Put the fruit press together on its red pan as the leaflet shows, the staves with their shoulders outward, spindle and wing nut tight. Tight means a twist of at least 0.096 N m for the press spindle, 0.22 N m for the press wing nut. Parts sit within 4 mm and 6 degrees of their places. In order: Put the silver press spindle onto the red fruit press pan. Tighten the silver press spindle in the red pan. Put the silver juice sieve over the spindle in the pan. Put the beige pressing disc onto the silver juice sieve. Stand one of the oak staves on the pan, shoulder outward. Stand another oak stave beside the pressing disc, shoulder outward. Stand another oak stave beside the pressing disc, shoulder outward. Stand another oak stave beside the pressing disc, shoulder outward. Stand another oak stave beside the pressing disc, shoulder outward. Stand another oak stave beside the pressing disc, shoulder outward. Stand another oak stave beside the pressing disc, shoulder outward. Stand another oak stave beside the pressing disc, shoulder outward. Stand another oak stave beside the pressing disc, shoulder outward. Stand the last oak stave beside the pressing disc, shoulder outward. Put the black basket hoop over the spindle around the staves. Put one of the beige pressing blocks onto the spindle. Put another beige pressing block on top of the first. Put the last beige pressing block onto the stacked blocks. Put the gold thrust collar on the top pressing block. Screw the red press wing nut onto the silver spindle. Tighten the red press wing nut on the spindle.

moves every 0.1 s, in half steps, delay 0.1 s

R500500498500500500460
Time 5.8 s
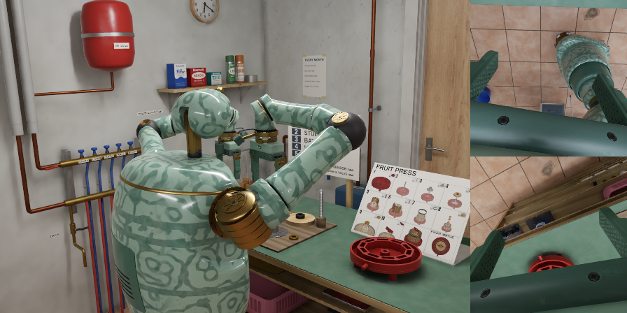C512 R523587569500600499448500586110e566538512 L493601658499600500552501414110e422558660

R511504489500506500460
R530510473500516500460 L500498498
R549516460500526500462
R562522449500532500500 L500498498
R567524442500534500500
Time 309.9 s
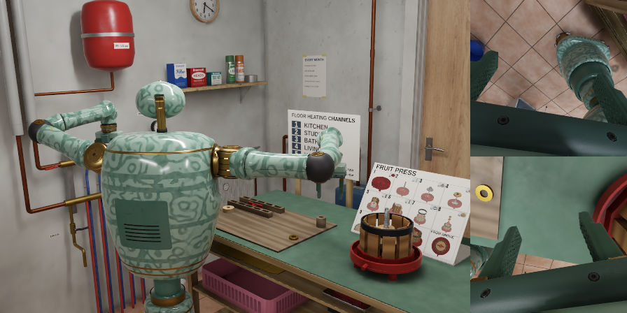C512 R582624651501600501594499465068e563576580 L364601734499600500597501477110e312558685

R429524580502514502500
R428524578500514500500
R428526578500514500500
R428526578502514502500
R428524578502514502500
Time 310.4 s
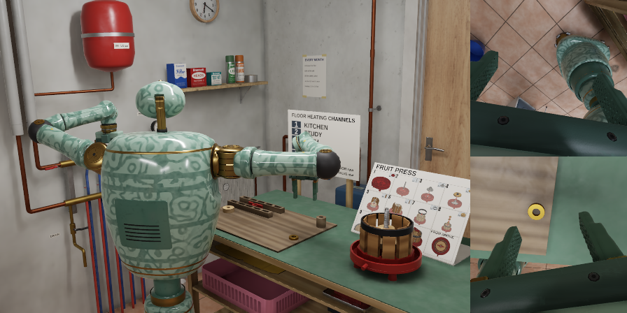C512 R563631673501600500588499452068e571578599 L364601734499600500597501477110e312558685

R426524578500514502500
R428524578502514500500
R428526578502514500500
R428526578502514502500
R428524576502514502500e483510608
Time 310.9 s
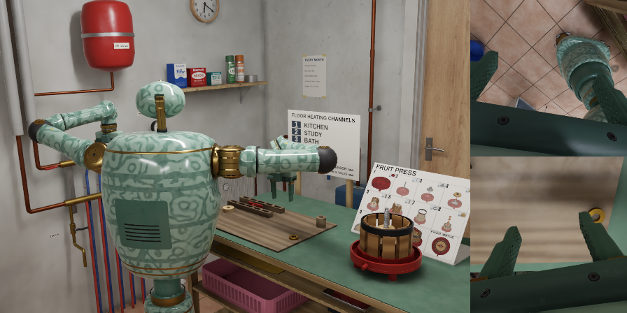C512 R543638694501600500581499441068e575581626 L364601734499600500597501477110e312558685

R426524578500514500500
R428522576500514500500
R428524576502514502500
R428526576502514502500
R428524578502514500500
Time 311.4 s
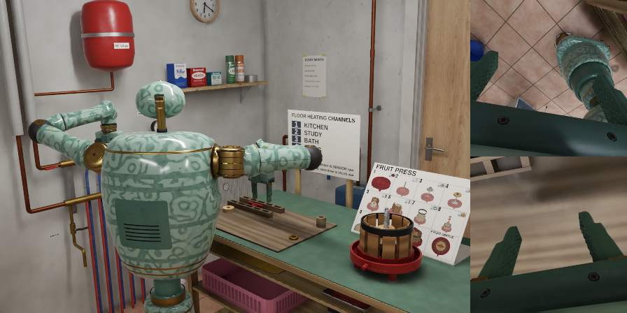C512 R523645715500600500571499430068e567585655 L364601734499600500597501477110e312558685

R428524578502514500500
R428524578502514502500
R428524576502514502500
R430524576502514500500
R430524576502514500500
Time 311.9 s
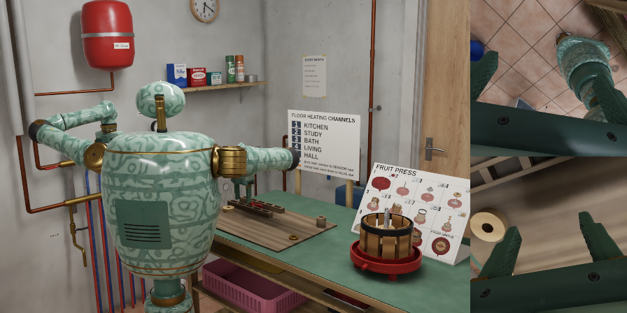C512 R504652737500600499561499421068e550591678 L364601734499600500597501477110e312558685

R432524574502514500500
R445520561502512500500
R460514544502508500500
R480506522
hold
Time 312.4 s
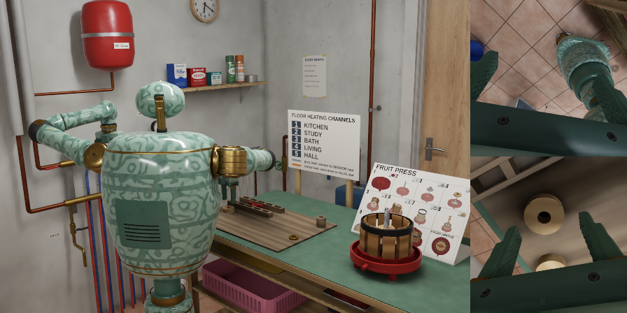C512 R489657753500600499553499415068e528595692 L364601734499600500597501477110e312558685

hold
hold
R500520502
R500540502502500500500
R502546502
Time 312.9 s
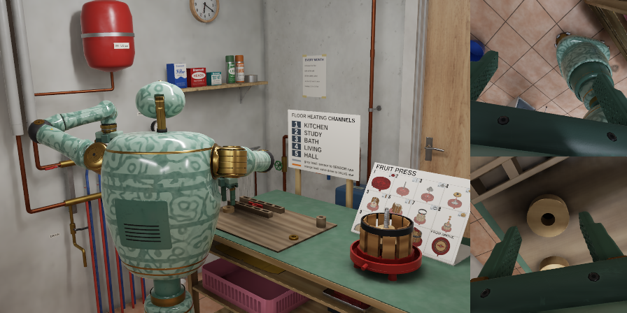C512 R489661753500600500553500415068e527596693 L364601734499600500597501477110e312558685

R502542500
R500524500
hold
hold
R500498498500500500460
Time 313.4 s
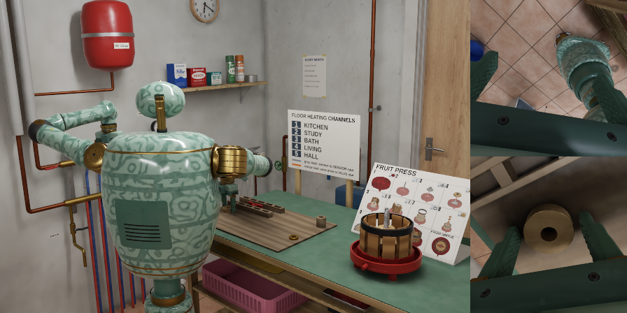C512 R489668754500600500553500415068e525601692 L364601734499600500597501477110e312558685

R502500498500500500460
R502500500500500500460
R500500500500500500490
R500500500500500500490
R500500498500500500490
R502496498
R509478489
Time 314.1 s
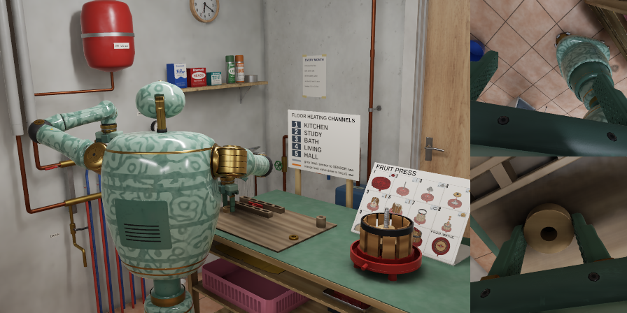C512 R489668753500600500552500415053e525601692 L364601734499600500597501477110e312558685

R522458476
R544454452
R561458433
R570466422
R571472420
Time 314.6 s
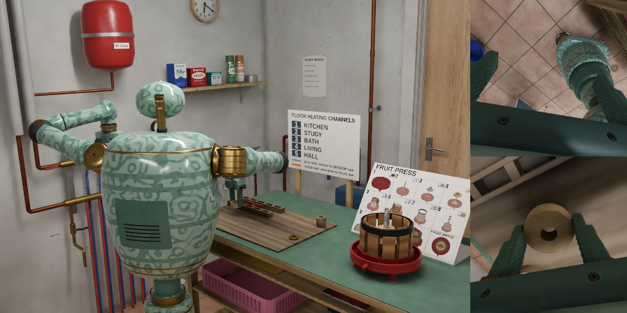C512 R500658742500600501553501415053e540596685 L364601734499600500597501477110e312558685

R572472422
R573472420
R573472418
R573472418
R573474420
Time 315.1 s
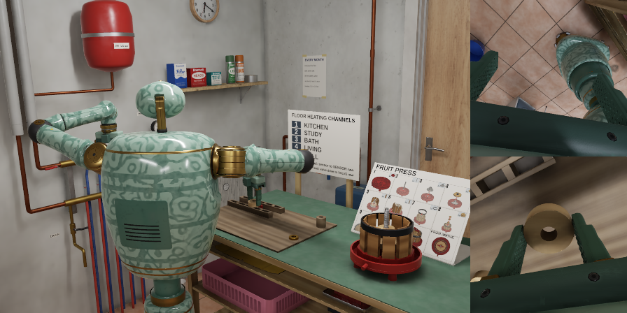C512 R520650720500600501553501415053e562591664 L364601734499600500597501477110e312558685

R572474422
R573472420
R573472420
R571472420
R573472418
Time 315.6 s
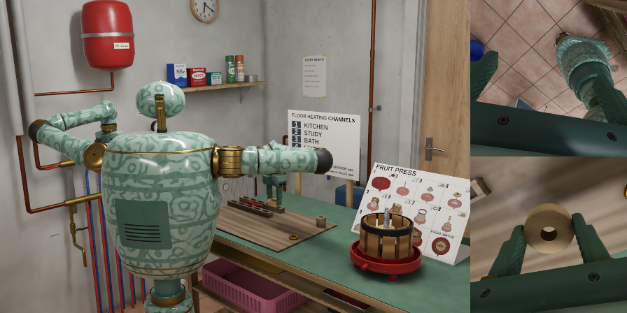C512 R540643698500600501553501415053e573585637 L364601734499600500597501477110e312558685

R573474420
R573472420
R573472418
R571472420
R573472420
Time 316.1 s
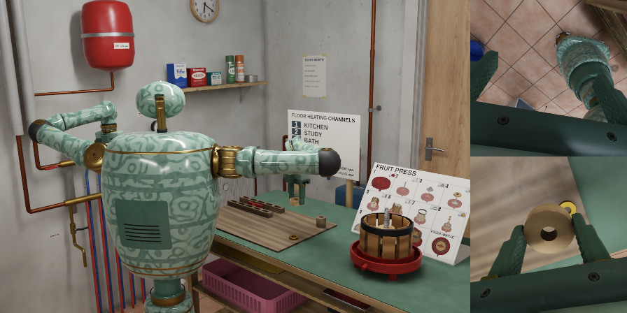C512 R559635676500600501553501415053e573579607 L364601734499600500597501477110e312558685

R573474420e471490416
R573472418e468492424
R571472418
R573472418
R573472420
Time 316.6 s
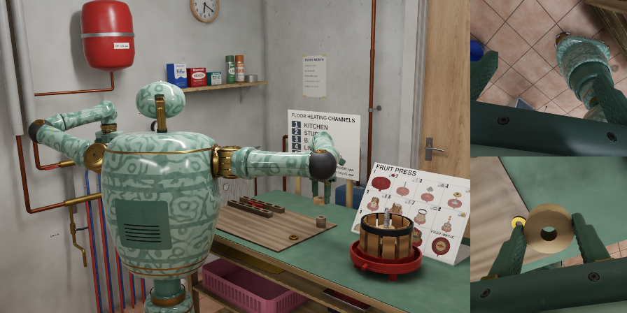C512 R579628654500600501553501415053e565575584 L364601734499600500597501477110e312558685

R572474422e473486462
R571474420e475486468
R571472420e478482474
R571472420e487480487
R572474422
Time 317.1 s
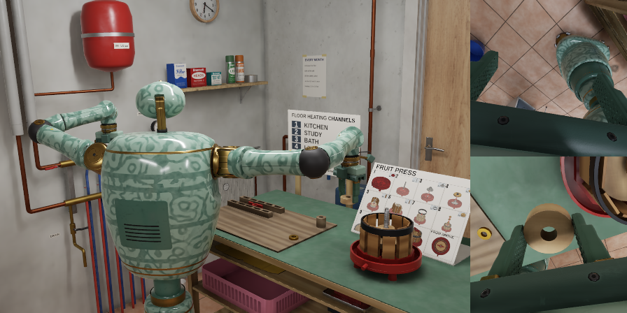C512 R599620632500600501553501415053e557571574 L364601734499600500597501477110e312558685

R572474422
R571476420
R568484422
R555500439e513502513
R539514459e511510509
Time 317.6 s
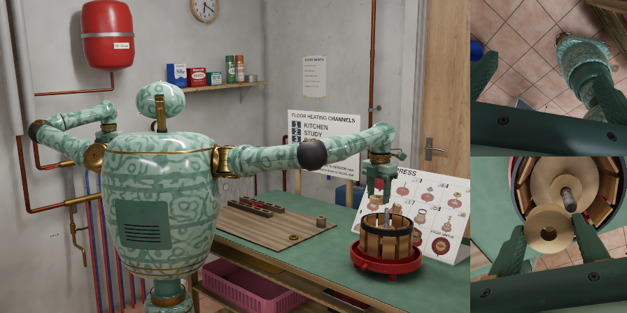C512 R618614610500600501553501415053e556565574 L364601734499600500597501477110e312558685

R522512478
R507504493498502500500
hold
R498500502500500500500
hold
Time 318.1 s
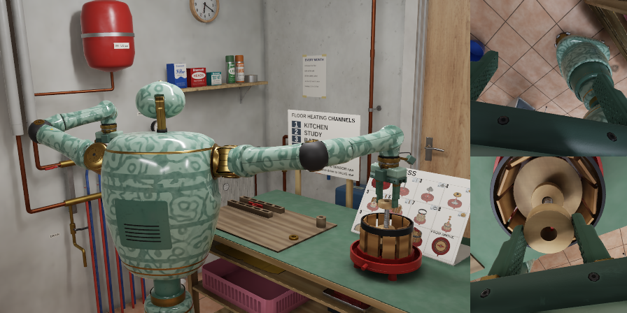C512 R622616606500600500552500415053e558566575 L364601734499600500597501477110e312558685

R502502502
R504504504500500498500
R502506504
R500508502
R500510502
